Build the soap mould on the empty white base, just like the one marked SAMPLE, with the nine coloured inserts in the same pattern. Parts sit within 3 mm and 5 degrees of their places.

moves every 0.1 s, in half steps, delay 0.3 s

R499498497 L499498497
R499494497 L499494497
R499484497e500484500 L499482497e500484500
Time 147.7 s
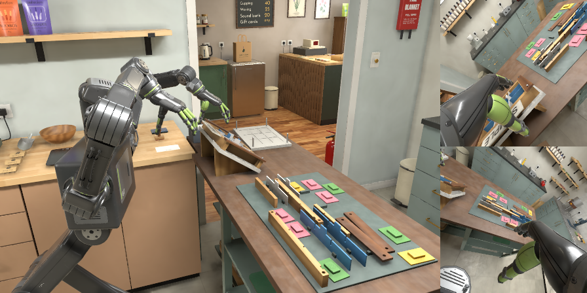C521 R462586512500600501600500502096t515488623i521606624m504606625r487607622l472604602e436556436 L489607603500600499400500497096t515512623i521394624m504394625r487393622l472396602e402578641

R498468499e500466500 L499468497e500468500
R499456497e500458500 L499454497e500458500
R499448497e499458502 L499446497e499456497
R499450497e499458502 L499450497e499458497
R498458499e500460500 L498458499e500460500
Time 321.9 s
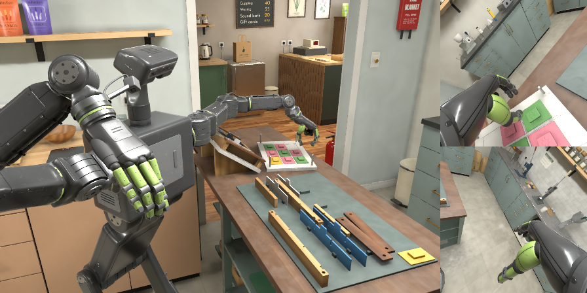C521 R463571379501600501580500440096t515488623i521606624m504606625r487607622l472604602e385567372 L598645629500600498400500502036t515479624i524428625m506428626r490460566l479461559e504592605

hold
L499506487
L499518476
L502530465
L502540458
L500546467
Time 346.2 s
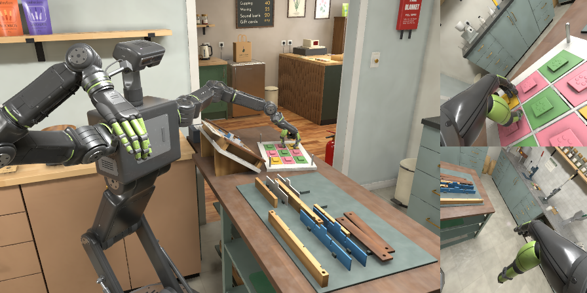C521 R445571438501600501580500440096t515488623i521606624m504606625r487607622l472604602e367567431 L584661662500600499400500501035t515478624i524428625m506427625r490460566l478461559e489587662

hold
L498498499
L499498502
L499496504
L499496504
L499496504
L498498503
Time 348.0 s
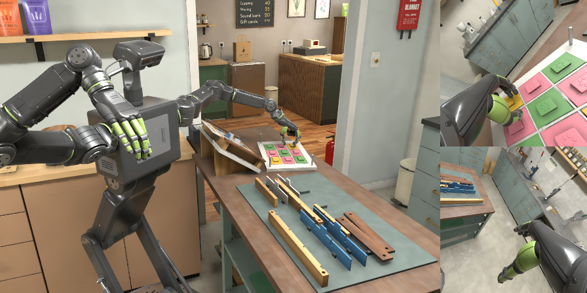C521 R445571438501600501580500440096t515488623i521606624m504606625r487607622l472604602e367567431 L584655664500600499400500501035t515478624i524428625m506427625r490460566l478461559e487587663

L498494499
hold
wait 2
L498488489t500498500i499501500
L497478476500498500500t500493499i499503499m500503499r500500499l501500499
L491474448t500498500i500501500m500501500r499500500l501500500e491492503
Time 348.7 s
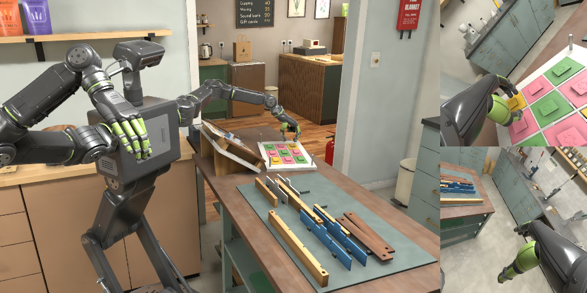C521 R445571438501600501580500440096t515488623i521606624m504606625r487607622l472604602e367567431 L584652664500600499400500501035t515478624i524428625m506427625r490460566l478461559e487586663

L486476423500496500500t500495499i500503500m500503500r500500499l500500499e488492504
L484480405501494498500t500503501i500499501m500500501r500500501l500500501
L483486395
L483492392500496500500
L483494392497494501500
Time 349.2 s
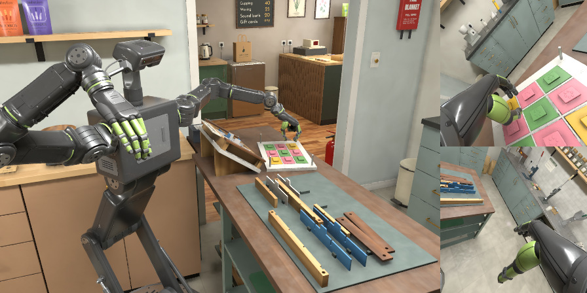C521 R445571438501600501580500440096t515488623i521606624m504606625r487607622l472604602e366567431 L582647648500600499400500498028t515473624i523431625m506430625r490460566l479461559e484583664

L483496392497494501500
L481498394500494500500
L483498392500496500500
L483498392498496499500
L480500393500494500500
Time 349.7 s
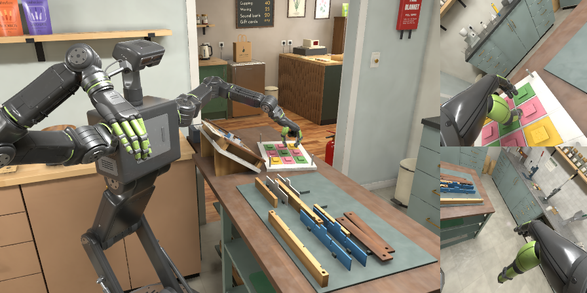C521 R445571438501600501580500440096t515488623i521606624m504606625r487607622l472604602e367567431 L577646622500600499400500494032t515477625i523429626m506429625r490460566l479461560e490584661

L480500393499494502500
L483498392499496502500
L481498394500496500500
L481498394500496500500
L481498394500494500500
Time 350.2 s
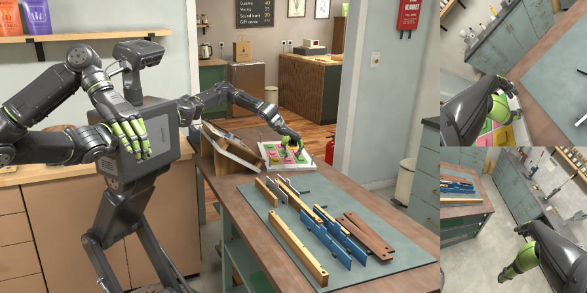C521 R445571438501600501580500440096t515488623i521606624m504606625r487607622l472604602e367567431 L572646593500600499401500489032t515477625i523429626m506429625r490460567l479461560e506591653

L480498393e567532420
L480498393500496500500e563524412
L480498396500494500500
L480498396500494500500
L479498395500496500500
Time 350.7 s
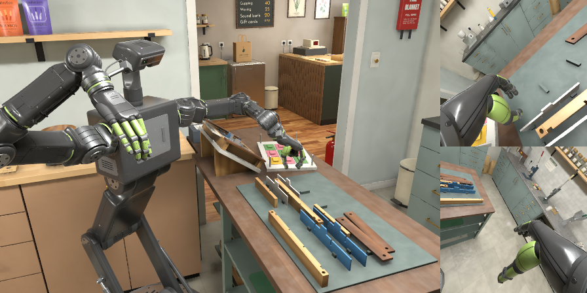C521 R445571437501600501580500440096t515488623i521606624m504606625r487607622l472604602e367567431 L568646564500600499401500485032t515477625i523429626m506429625r490460567l479461560e525600632

L479500395500496500500
L480500396500496500500e526512392
L480498396498496499500e517506391
L480496396498496499500e509506393
L480498396500494500500e500504387
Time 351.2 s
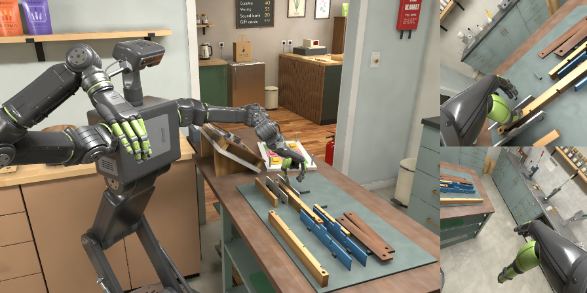C521 R445571437501600501580500440096t515488623i521606624m504606625r487607622l472604602e366567431 L563646534500600499402500480032t515477625i523429626m506429625r490460567l479461560e535606603

L481500399500494500500e492504389
L481498399498496499500e484500394
L481500399498496499500e477492394
L482502397500496500500
L482502397500496500500
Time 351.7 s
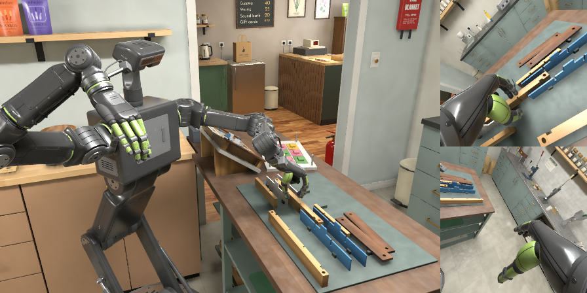C521 R445572437501600501580500440096t515488623i521606624m504606625r487607622l472604602e366567431 L558646505500600499403500475032t515477625i523429626m506429625r490460567l479461560e535607573

L480506400498496499500
L483512407498496499500
L485516418498496499500
L490520446e451486436
L496520473e472490467
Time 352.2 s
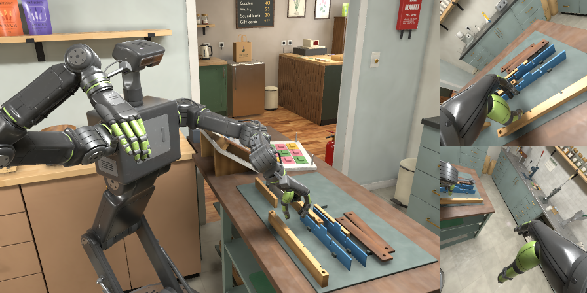C521 R445572437501600501580500440096t515488623i521606624m504606625r487607622l472604602e366567431 L553648476499600500404499471032t515477625i523429626m506429625r490460567l479461560e522605543

L500510493e487498487
Le496496495
hold
hold
hold
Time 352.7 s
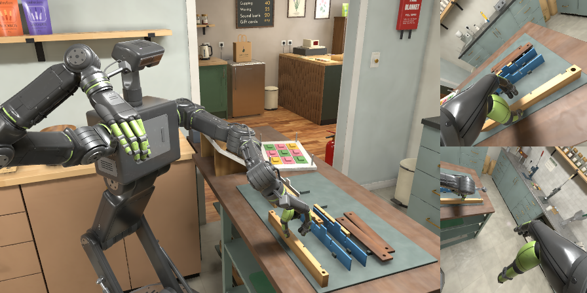C521 R445571437501600501580500440096t515488623i521606624m504606625r487607622l472604602e367567431 L551652465500600500405499470032t515477625i523429626m506429625r490460567l479461560e515603534

hold
L499498504
L500498507
L501500510
hold
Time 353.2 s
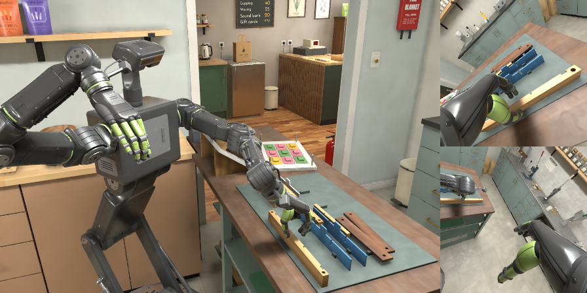C521 R445572437501600501580500440096t515488623i521606624m504606625r487607622l472604602e367567431 L551652465500600499405500470032t515477625i523429626m506429625r490460567l479461560e515602535

hold
hold
L499504504
L501512506
L500522507e498504499
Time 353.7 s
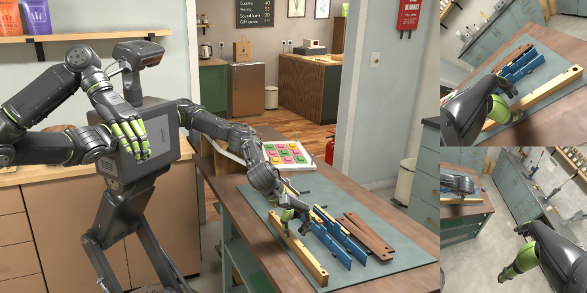C521 R445571437501600501580500440096t515488623i521606624m504606625r487607622l472604602e367567431 L551653466500600499405500470032t515477625i523429626m506429625r490460567l479461560e516603535

L500526507e498504499
L501522506
L499518504
hold
L499500502
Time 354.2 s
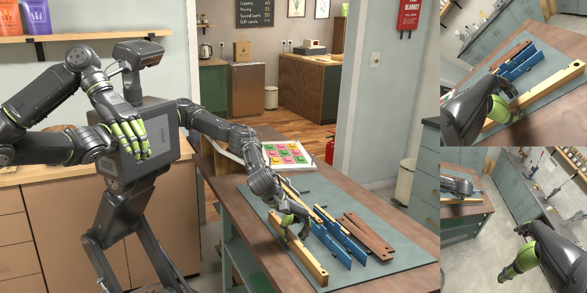C521 R445572437501600501580500440096t515488623i521606624m504606625r487607622l472604602e367567431 L552658466500600499405500470032t515477625i523429626m506429625r490460567l479461560e516604536

hold
hold
Lt500494500i500506500m500505500
hold
Lt500494500i500506500m500505500
Lt500495500i500506500m500505500
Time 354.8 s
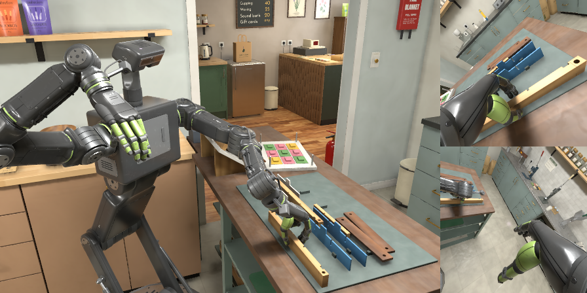C521 R445571437501600501580500440096t515488623i521606624m504606625r487607622l472604602e367567431 L551660466500600499405500470032t515476625i523430626m506429625r490460567l479461560e516605536

Lt500495500i500506500m500505500
L499498504t500500499i500507500m500505500
Lt500500499i500502499m500505500
Lt500493498i500505498m500502499r500500499
Lt502480495i499508497m500505497r500500497l500500498
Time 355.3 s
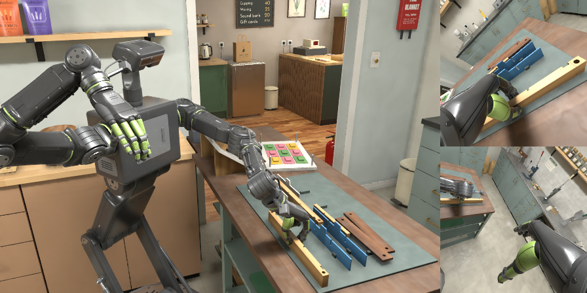C521 R445571437501600501580500440096t515488623i521606624m504606625r487607622l472604602e367567431 L551660466500600499405500470016t515469625i524439626m506438626r490460567l479461560e516605536

Lt503471490i498512496m500509495l501500497
Lt503470488i497515494m499512494r500500497
L501490503i497516494r500500497l501499497
L501480503m499513494r500500497
L498466503r500500497l500500498
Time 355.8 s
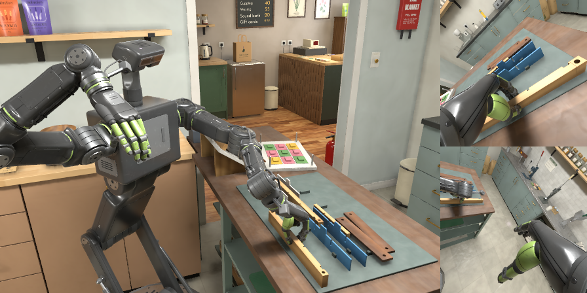C521 R445571437501600501580500440096t515488623i521606624m504606625r487607622l472604602e367567431 L551660466500600499405500470012t515467624i524440626m506440625r490460563l479461557e516605536

L498460503r500500497l500500498
L498464503
L501472503r500499497l500499498
hold
L499494504
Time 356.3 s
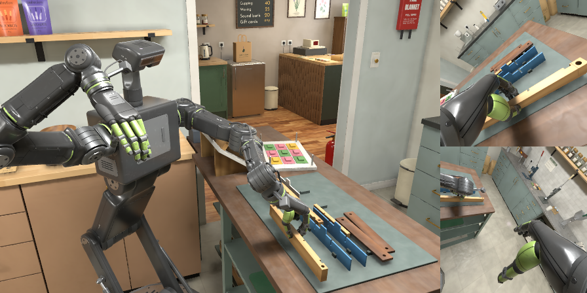C521 R445571437501600501580500440096t515488623i521606624m504606625r487607622l472604602e366567431 L551652466500600499405500470012t515467624i525440626m506440625r490460559l479460554e517602536

Lt504472488r499499499l500499499
hold
hold
L499484504r500499499
L501468513
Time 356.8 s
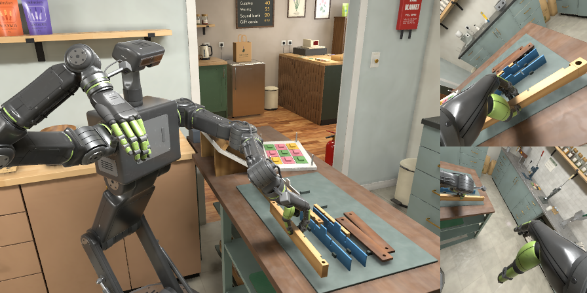C521 R445572437501600501580500440096t515488623i521606624m504606625r487607622l472604602e366567431 L552651466500600499405499470012t515467624i525440626m506440625r490458557l478459552e517601536

L507454536
L517448562500502500500e547478560
L523454585e556482583
L523466599499504502500e556486593
L521480605
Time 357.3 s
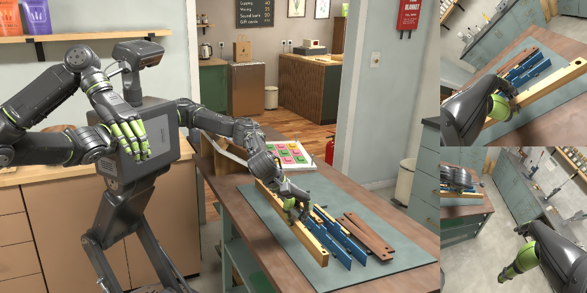C521 R445572437501600501580500440096t515488623i521606624m504606625r487607622l472604602e366567431 L553643473500600499404500470012t515467624i525440626m506440625r490458556l478458551e523597544

L520486607500504500500
L520490607
L517494608502504501500i496517493
L515498608502504501500e515498608
L515498608500504500500e507496605
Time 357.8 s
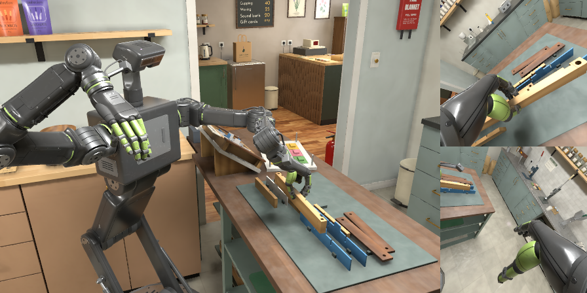C521 R445571437501600501580500440096t515488623i521606624m504606625r487607622l472604602e366567431 L559637501501600498404500473012t515467624i525440626m506440625r490458556l478458551e536597572

L512498609500504500500e499500607
L509498609e491500604
L507496608500504500500e483494606
L505498609
L502496609502504501500
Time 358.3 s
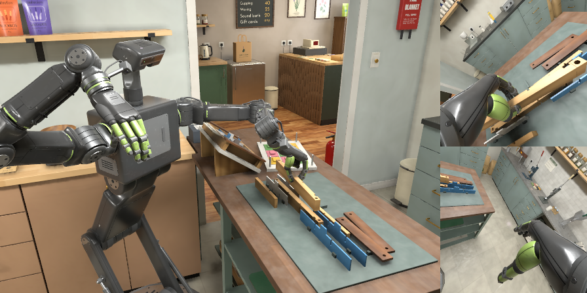C521 R445572437501600501580500440096t515488623i521606624m504606625r487607622l472604602e366567431 L563637530501600498403500477012t515467624i524440626m506440625r490458556l478458551e537596602

L501494606
L499498607500504500500
L496498608500504500500
L496496608500504500500
L494496607500504500500
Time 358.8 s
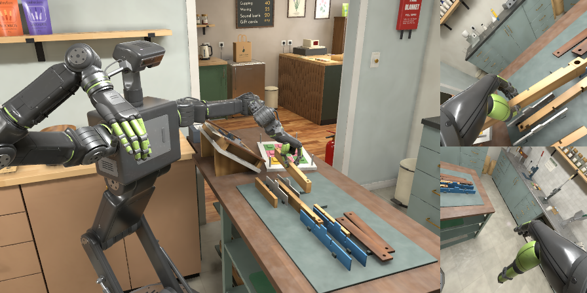C521 R445571437501600501580500440096t515488623i521606624m504606625r487607622l472604602e367567431 L564638563501600498402500481012t515467624i524440626m506440625r490458556l478458551e526595631

L491496607
L489496608500504500500
L487498607
L485498605500504500500
L483496606501504498500
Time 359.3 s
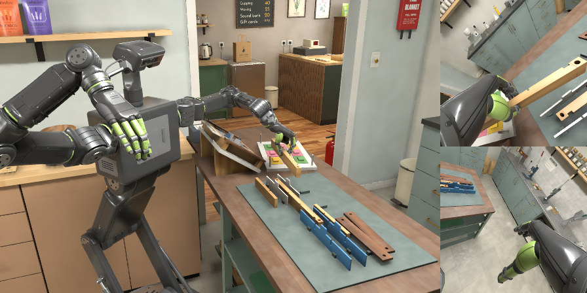C521 R445571437501600501580500440096t515488623i521606624m504606625r487607622l472604602e367567431 L562637589501600498401500484012t515467624i524440626m506440625r490458556l478458551e503592655

L483496606501504498500e398494538
L481498605500504500500
L481498605500504500500
L478500605502504501500
L478502603500504500500e421500507
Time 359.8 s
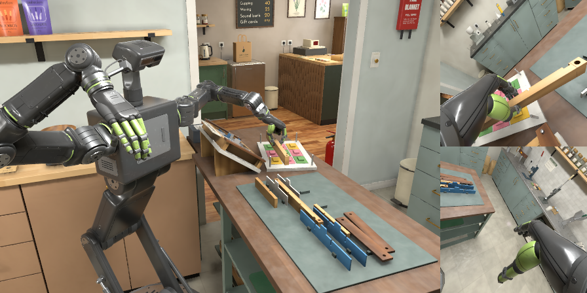C521 R445571438501600501580500440096t515488623i521606624m504606625r487607622l472604602e367567431 L558637618501600498401501488012t515467624i524440626m506440625r490458556l478458551e475588667

L477504595500504500500e430504504
L480508585500504500500e447506501
L485510559
L492512533
L497506512
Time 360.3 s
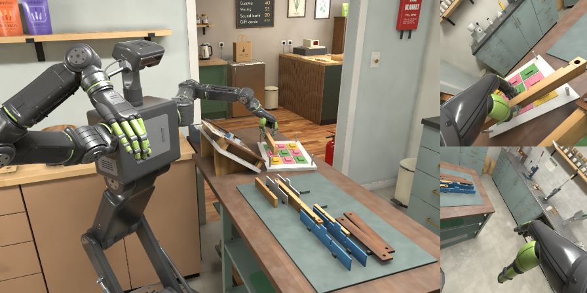C521 R445571438501600501580500440096t515488623i521606624m504606625r487607622l472604602e367567431 L552639645501600498400501492012t515467624i524440626m506440625r490458556l478458551e455588668

hold
hold
hold
hold
hold
hold
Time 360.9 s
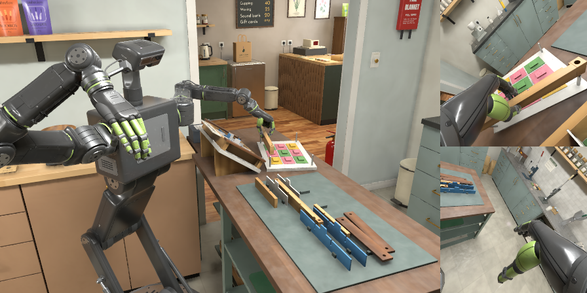C521 R445571438501600501580500440096t515488623i521606624m504606625r487607622l472604602e367567431 L551641650501600498400501492012t515467624i524440626m506440625r490458556l478458551e453588668

hold
Lt505472489m500513493
hold
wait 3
L501498496
L502498494
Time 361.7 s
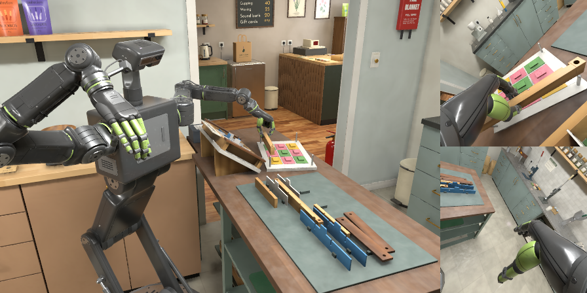C521 R445571438501600501580500440096t515488623i521606624m504606625r487607622l472604602e367567431 L551641650501600498400501492012t516467625i524440626m507440625r490458556l478458551e453588668

hold
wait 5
L498498499500502500500
L498498499499504502500
L498500499499504502500
L501500498499504502500
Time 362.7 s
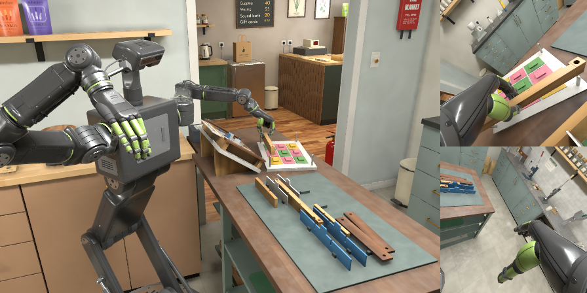C521 R445571438501600501580500440096t515488623i521606624m504606625r487607622l472604602e367567431 L551641649501600498400501492012t516467625i524440626m507440625r490458556l478458551e453588668

L501500498499504502500
L498500499499504502500
L498500499
hold
hold
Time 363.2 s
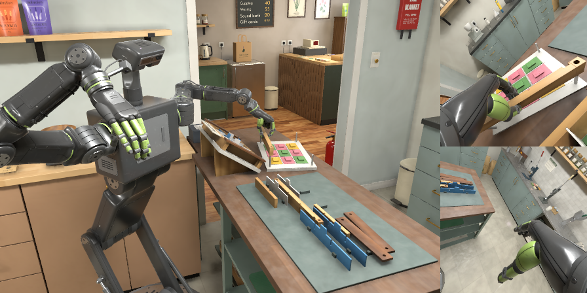C521 R445571438501600501580500440096t515488623i521606624m504606625r487607622l472604602e367567431 L551642650500600497400499496012t516467625i524440626m507440625r490458556l478458551e453589668

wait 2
L499498497500502500500
L499502497
L501506498
L501508498
L499506497
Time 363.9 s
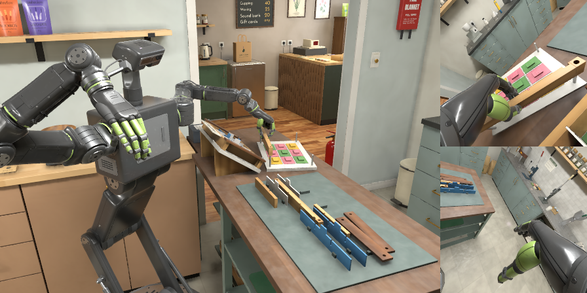C521 R445571438501600501580500440096t515488623i521606624m504606625r487607622l472604602e367567431 L551643650499600496400499498012t516467625i524440626m507440625r490458556l478458551e453589668

L498506499
L498506499
L499504497t503471488m498512495
L499502497
hold
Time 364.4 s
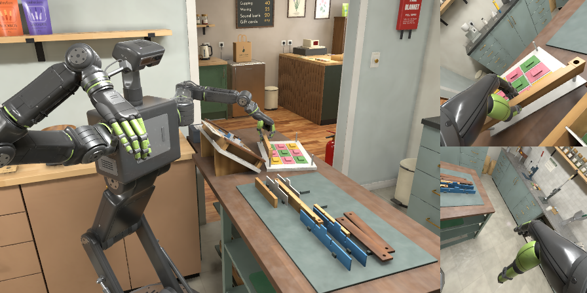C521 R445571438501600501580500440096t515488623i521606624m504606625r487607622l472604602e367567431 L551645650499600496400499498012t516467625i524440626m507440625r490458556l478458551e454589668

hold
hold
L499508497
L499518497
L499528497
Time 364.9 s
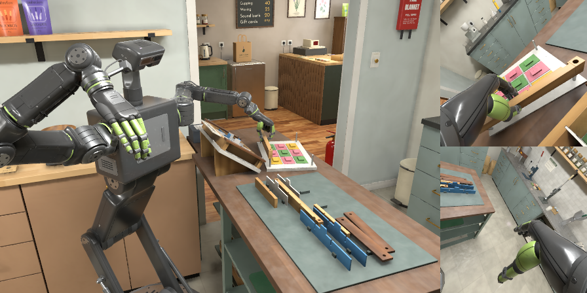C521 R445571438501600501580500440096t515488623i521606624m504606625r487607622l472604602e367567431 L551646650499600496400499498012t515467624i524440626m505440625r490458556l478458551e454589668

L498532499
L498530499
L499524497
L499518497e504512501
L498512499
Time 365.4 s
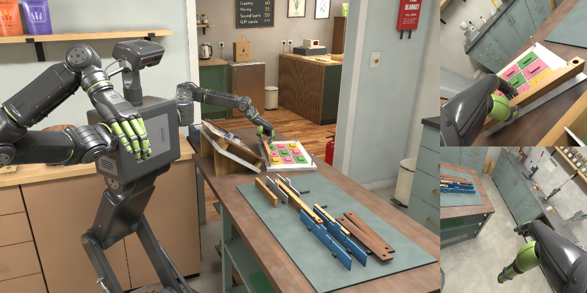C521 R445571438501600501580500440096t515488623i521606624m504606625r487607622l472604602e367567431 L551654649499600496400499498012t515467624i524440626m505440625r490458556l478458551e455590669

L498506499
hold
hold
Lt502485495i499509497m500506497
Lt500501500i500501500m500501500
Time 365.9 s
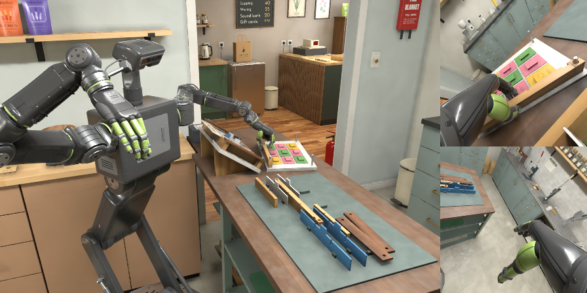C521 R445571438501600501580500440096t515488623i521606624m504606625r487607622l472604602e366567431 L551657649500600496400499498012t515467624i524440626m505440625r490458556l478458551e455592669

L498498499499500502500t500502500i500498500m500498500
Lt500504500i499496500m500496500
Lt500509500i500490500m500490500r500501502l500501501
Li500490499m500490500r500503503l500502504
L501498498t500505500i500494499m501494500r500501506l500501503
Lt500501500m501499500r500501504l501501506
Li500501500r500500503
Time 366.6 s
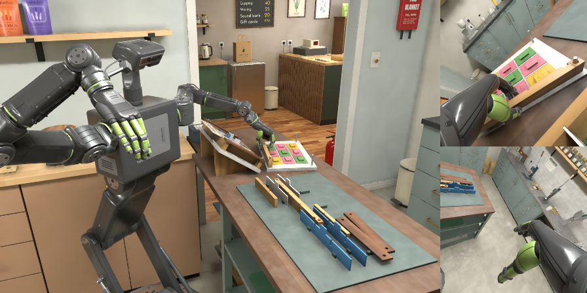C521 R445571438501600501580500440096t515488623i521606624m504606625r487607622l472604602e366567431 L551657649499600496400499498028t515475625i524432626m505432625r490458557l478459552e455592669

Lr500500502
Lr500500502
Lr500500502l500500501
Lr500500502
Lr500500502
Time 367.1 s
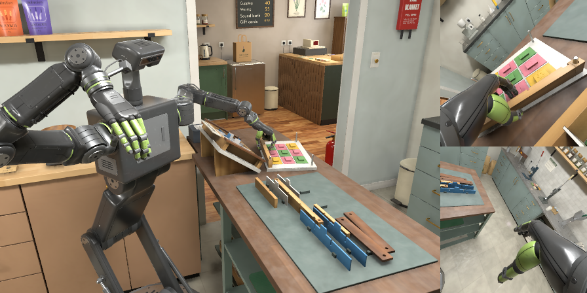C521 R445571438501600501580500440096t515488623i521606624m504606625r487607622l472604602e366567431 L551657649499600496400499498033t515478625i524430625m506429625r490460564l478461559e455592669

hold
L499492497
L500480493
L503464478
L506452451500496500500
L508454423503494499500
L511466404503494499500e543502500
L514476396500494500500
